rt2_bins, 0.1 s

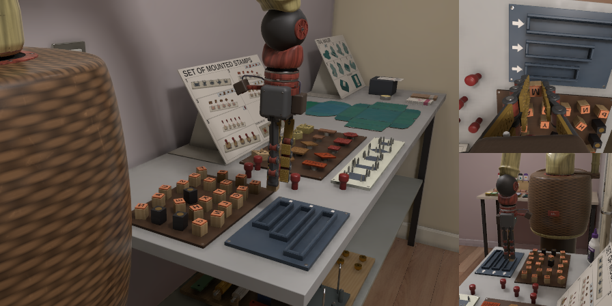R 557 -115 77, 0 1 -100, -99 -17 0, 19. Camera -181 -488 395, 79 52 -32, 55 -84 1

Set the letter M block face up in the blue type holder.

0 129 124 123 128 128 122 233
